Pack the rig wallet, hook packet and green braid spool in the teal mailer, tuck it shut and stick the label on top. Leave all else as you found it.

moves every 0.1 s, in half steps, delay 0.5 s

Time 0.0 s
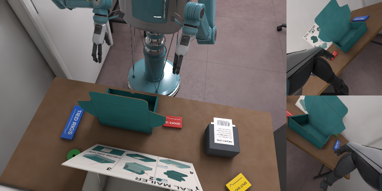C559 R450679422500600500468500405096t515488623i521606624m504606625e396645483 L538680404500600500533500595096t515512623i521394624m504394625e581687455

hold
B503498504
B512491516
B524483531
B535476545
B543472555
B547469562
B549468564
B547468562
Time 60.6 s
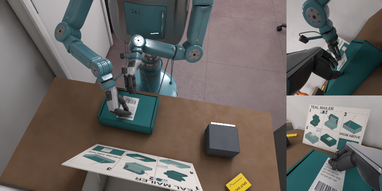C559 R480698349556582487478500402000t515549621i522551626m505538618e409663434 L484696377511578439526557578018t514470625i521438625m504437625e558688428

hold
R499508509 L527486496t500506500i500494500m500494500
R504500519502502501500 L555470494t500511500i500489500m500489500
R508498534 L576458488t500516500i500484500m500484500e566492485
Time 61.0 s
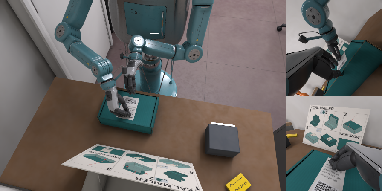C559 R480698349556582487478499402000t515549621i522551626m505538618e409663434 L484696377511578439526557578016t515469624i521438625m504437625e557688428

R511500544 L585452485t500517500i500483500m500483500e574486480
R511500548 L590450479e580482482
R512502549 L590454474e581478485
R512502547 L590454471e582472486
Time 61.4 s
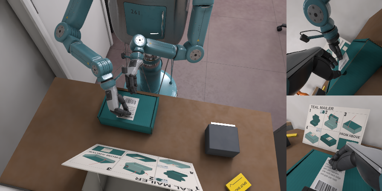C559 R480698351556582487478500403000t514550621i522551626m505539618e409664435 L490693376511578439526557578026t515474624i521432625m504432625e562688428

R512502547 L587454472e580466489
R511502544t502506498i498489496m499507505 L573462477e571468492
R509502540t501497500i499495498m498509506 L556472485
R505502525t500493501i499497499m498510506 L531484490
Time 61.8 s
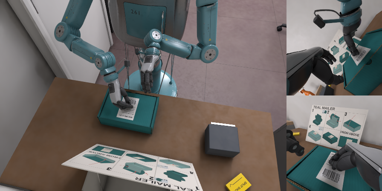C559 R482698361556582487477500403000t514550621i522551626m505539619e406667440 L508683372510578439526557578059t515490624i521416625m504416625e579684424

Ri500498500m498510507 L511494495500500500500
Rt499494501
Rm497511507
hold
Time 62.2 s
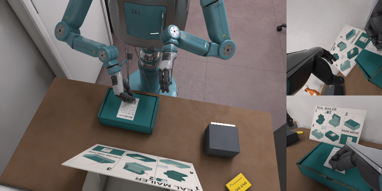C559 R485699370556582487477500403000t515549621i523552626m505539619e405669445 L524675367511578439526557578060t515490624i521416625m504415625e594678422

Rt498495501
Ri500499500 L501502503
Rt498494501
Rm496512507
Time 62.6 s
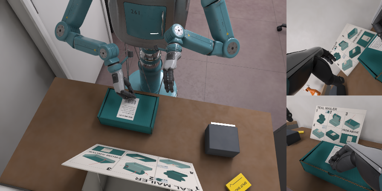C559 R485698371556582487477500403000t515547621i523552626m505539619e405669445 L525674367511578439526557578060t515490624i521416625m504415625e595677422

Rt497494501
Rm497509505 L500500500
Ri500499500
R496486499t497492501i500502500m497511505 L500500500
R489456502t497479503i502515502m496522506
R468434507t498466503i501530503m497533505
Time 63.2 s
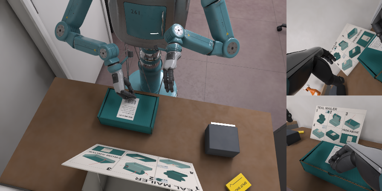C559 R485698371556582487477500403000t516546620i524553626m504542621e405669445 L526674367511578439526557578060t515490624i521416625m504415625e595677423

R437434515t500468501i502532501m500531501e441454513
R414438519t501480500i500524499m502519499e425444531
R406442521i498511497m502510497e425442543
R405442522m502504498
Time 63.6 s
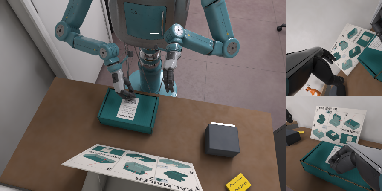C559 R484696372556582487477500403000t514541621i523552626m502550625e404668444 L526674367511578439526557578060t515490624i521416625m504415625e595677423

R405446522t501500500i498501498
R412454520t501501501i498500499m501501500
R424466516m501500500
R449480511
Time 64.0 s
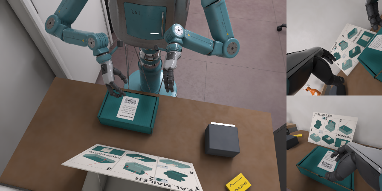C559 R470682375556582487477500403060t513508623i525584628m501582627e390657450 L526674367511578439526557578060t515490624i521416625m504415625e595677423

R477492506i500499500
R494500501t501501501m501499500
hold
Rt501501500
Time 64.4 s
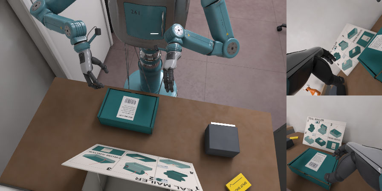C559 R451672379556582487477500403063t514508623i522585626m503585626e378646462 L526674367511578439526557578060t515490624i521416625m504415625e595677423

hold
hold
hold
hold
